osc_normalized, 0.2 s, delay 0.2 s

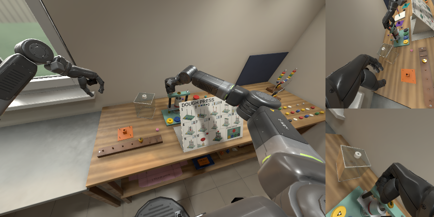R 662 -217 217, 16 6 -98, 92 34 18, 0, tips 21 44 80, 18 45 123, 6 44 74, -10 40 67, -22 39 60. L 587 176 333, 0 0 -100, -58 82 0, 27, tips 15 -26 125, 24 -68 125, 6 -68 125, -10 -40 66, -21 -39 59. Base. Head -15 42. Camera 77 -22 632, 71 -19 -68, -26 -97 0

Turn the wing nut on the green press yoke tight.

[0.009, -0.073, 0.000, 0.000, 0.000, 0.000, 1.00, 0.000, 0.000, 0.000, 0.000, 0.000, 0.000, 0.000, 0.000, 0.000, 0.000, 0.000, 0.000, 0.000, 0.000, 0.000, 0.002, 0.004, -0.002, 0.000, 0.000, 0.000, 0.44, 0.000, 0.000, 0.000, 0.000, 0.000, 0.000, 0.000, 0.000, 0.000, 0.000, 0.000, 0.000, 0.000, 0.000, 0.000, -0.001, 0.000, 0.001, 0.000, 0.000]
